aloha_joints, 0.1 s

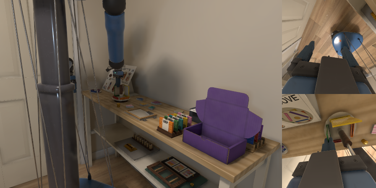R joints -28 30 69 0 -98 60, 548 36 958, 0 1 -100, -52 -85 0, 3. L joints 29 -9 112 0 -104 -35, 343 360 922, 0 0 -100, -10 -99 0, 94. Torso joints 806. Base. Camera -772 -723 1253, 90 38 -23, 39 -92 2
[0.502, -0.152, 1.962, 0.000, -1.807, -0.603, 1.00, -0.492, 0.516, 1.196, 0.006, -1.711, 1.041, 0.03, 0.806, 0.000, 0.000, 0.000]

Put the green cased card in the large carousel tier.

[0.502, -0.153, 1.962, 0.000, -1.807, -0.603, 1.00, -0.492, 0.517, 1.195, 0.005, -1.711, 1.041, 0.19, 0.806, 0.000, 0.000, 0.000]
